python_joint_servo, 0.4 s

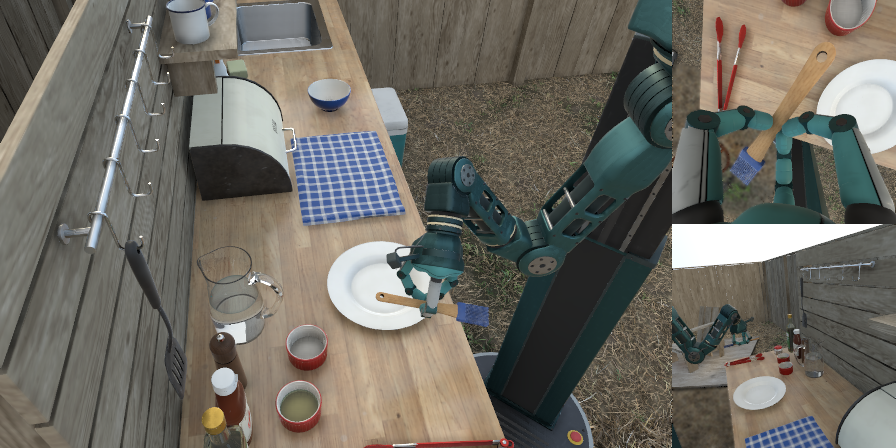R joints 54 14 126 56 -113 129, 374 -218 218, 23 0 -97, -84 -51 -19, 8, tips 0 -23 137, 6 3 136, -7 4 135. Torso joints 845. Camera 932 1 996, -57 -43 -70, -59 80 -1
arm.servo_j([0.948, 0.252, 2.205, 0.983, -1.964, 2.253])
arm.gripper.move(0.008)
arm.move_thumb(0.000, -0.023, 0.137)
arm.move_index(0.006, 0.003, 0.136)
arm.move_middle(-0.007, 0.004, 0.135)
torso.move(0.845)

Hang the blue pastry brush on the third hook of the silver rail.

arm.servo_j([1.018, 0.536, 2.216, 1.074, -1.956, 2.571])
arm.gripper.move(0.000)
arm.move_thumb(0.000, -0.015, 0.132)
arm.move_index(-0.002, -0.001, 0.130)
arm.move_middle(0.000, 0.000, 0.130)
